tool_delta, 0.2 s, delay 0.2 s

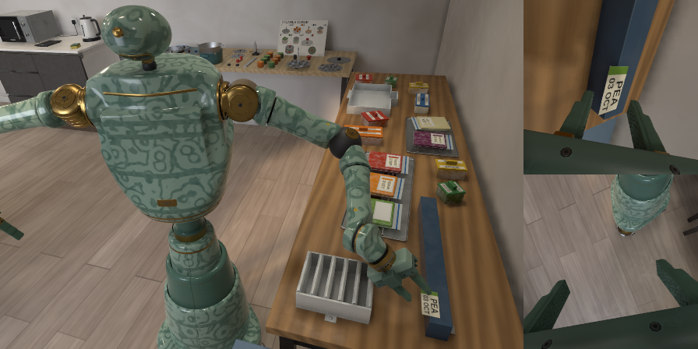R -724 608 712, 16 94 31, 89 0 -46, 110. L 343 751 571, 67 71 -22, 68 -71 -21, 44. Base. Camera 1702, -3 55 83, 100 6 0

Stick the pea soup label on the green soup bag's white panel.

R500500500 L501499527500499500500
